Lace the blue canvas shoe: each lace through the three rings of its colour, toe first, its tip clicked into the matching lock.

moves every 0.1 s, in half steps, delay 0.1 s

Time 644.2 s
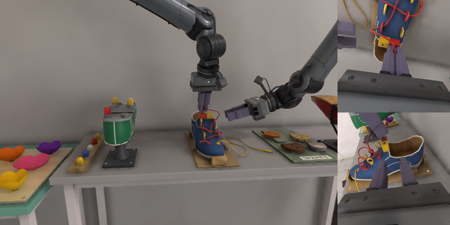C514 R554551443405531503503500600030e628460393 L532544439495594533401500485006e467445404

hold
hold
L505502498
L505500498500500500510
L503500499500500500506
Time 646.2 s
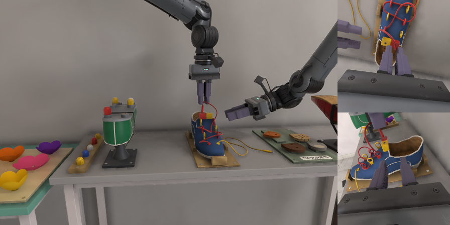C514 R554551443405531503503500600030e628460393 L532538438500600500401500485012e472442407

L500500500
hold
hold
L498502499
L497502496
L496502494
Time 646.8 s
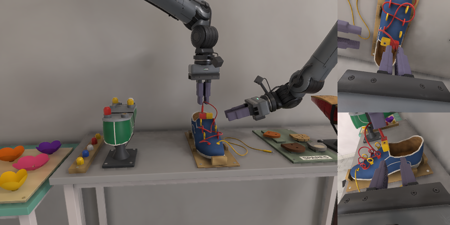C514 R554551443405531503503500600030e628460393 L532538438500600500401500485012e472442407

hold
L499500497
L500500500500500500488
L500500500
hold
hold
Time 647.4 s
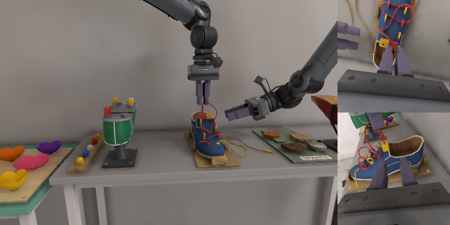C514 R554551443405531503503500600030e628460393 L532538437500600500401500485003e471443406

hold
L498502504
L499504506
L499506506
L498510504
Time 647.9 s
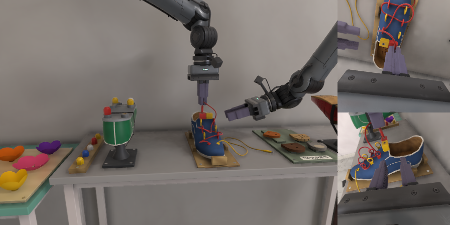C514 R554551443405531503503500600030e628460393 L532539438500600500401500485001e472442407

L497514501
L498518499
L497520496
L496524494
hold
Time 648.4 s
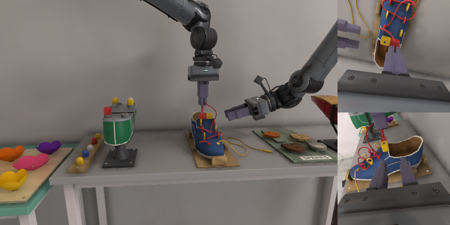C514 R554550443405531503503500600030e628460393 L532539440501600500401501485001e472443406

hold
L494524489
L495524487
L494526484
L492526483
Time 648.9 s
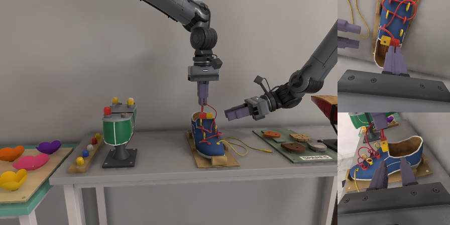C514 R554550443405531503503500600030e628460393 L532539439501600501401501485001e472443406

L492528485
L493528488
hold
hold
L493528488
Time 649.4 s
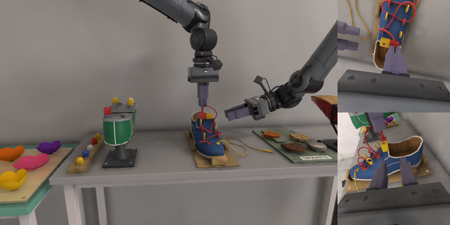C514 R554550443405531503503500600030e628460393 L532540439501600501401501485001e472443406

L493530488
hold
L493530486
hold
L493530486
hold
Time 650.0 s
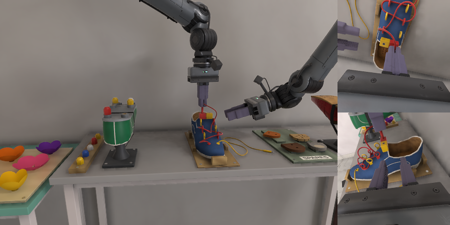C514 R554550443405531503503500600030e628460393 L532540439501600501401501485001e471443406

L494526489
L495522491
L496516494
L497508496
L499504497
L500502500500500500512
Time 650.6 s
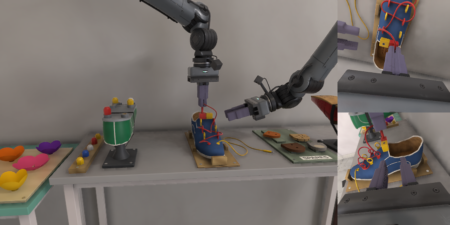C514 R554551443405531503503500600030e628460393 L532540439500600500401500485001e472443406

hold
hold
L500504500
L500498500
L499488502
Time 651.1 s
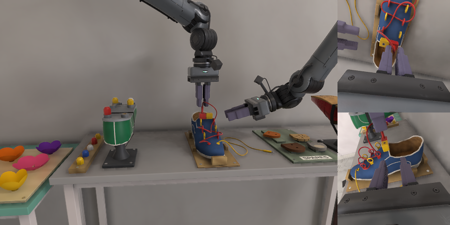C514 R554550443405531503503500600030e628460393 L532540439500600500401500485013e472443406

L499478502
L500462500
L500452500
L500458500
L500472500
